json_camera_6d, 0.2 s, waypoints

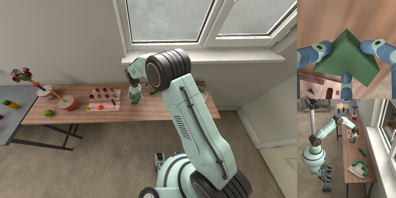R -95 -19 805, 0 54 84, -12 83 -54, 47, tips 0 -31 147, 27 15 146, -28 16 147. Base. Camera 763, 0 -53 -84
{"arm": {"position": [-0.095, -0.019, 0.805], "rotation": [0.993, 0.099, -0.068, -0.120, 0.834, -0.538], "gripper": 0.047, "thumb": [0.000, -0.031, 0.147], "index": [0.027, 0.015, 0.146], "middle": [-0.028, 0.016, 0.147]}, "base": [0.000, 0.000, 0.000]}

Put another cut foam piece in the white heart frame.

{"arm": {"position": [-0.090, -0.019, 0.804], "rotation": [0.992, 0.104, -0.077, -0.129, 0.832, -0.540], "gripper": 0.032, "thumb": [0.000, -0.029, 0.147], "index": [0.024, 0.013, 0.145], "middle": [-0.023, 0.013, 0.146]}, "base": [0.000, 0.000, 0.000]}
